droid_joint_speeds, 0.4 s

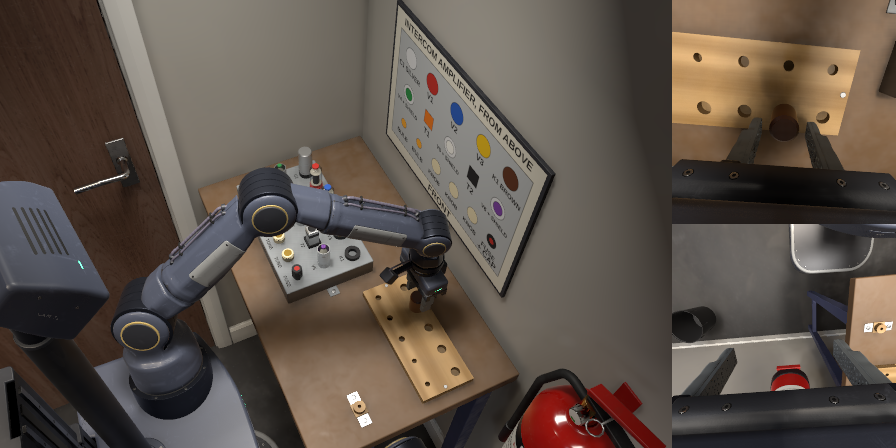R joints -19 -7 -18 108 -22 80 4, 329 -301 222, 0 0 -100, -3 100 0, 110. L joints -19 53 -9 65 -13 68 20, 591 99 67, 0 0 -100, -3 100 0, 49. Torso joints 496. Camera 166 -464 1224, 23 56 -80, 92 -39 0

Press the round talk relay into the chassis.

[0.00, 0.00, 0.00, 0.00, 0.00, 0.00, 0.00, 0.00, 0.03, 0.06, 0.00, 0.05, 0.00, -0.11, 0.01, 0.56, 0.000]
